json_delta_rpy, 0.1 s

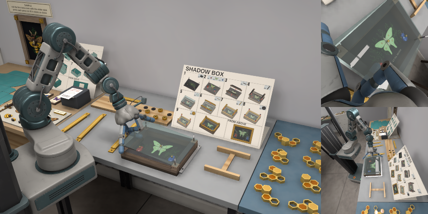R 417 -44 49, 13 -49 -86, -97 -26 0, 160, tips 0 -130 132, -23 0 98, 0 126 136, 9 0 141. Base. Camera -345 -940 846, 62 62 -48, 69 -72 -4

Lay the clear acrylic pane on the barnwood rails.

{"arm": {"thumb": {"thumb_x": 0.0, "thumb_y": 1.9, "thumb_z": 2.0}, "ring": {"ring_x": -14.1, "ring_y": 0.0, "ring_z": 13.1}}}
